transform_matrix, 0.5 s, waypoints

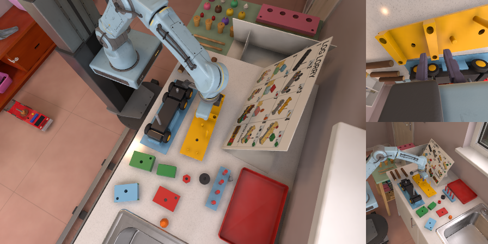R 611 -179 89, 0 1 -100, 6 -100 -1, 30. Base. Camera 707 -508 769, -21 32 -92, 91 42 -6
matrix: 0.998 0.058 0.002 0.611 0.058 -0.998 0.007 -0.179 0.002 -0.007 -1.000 0.089; gripper: 0.030
base: 0.000 0.000 0.000

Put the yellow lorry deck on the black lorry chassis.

matrix: 0.998 0.058 0.002 0.612 0.058 -0.998 0.005 -0.181 0.003 -0.005 -1.000 0.047
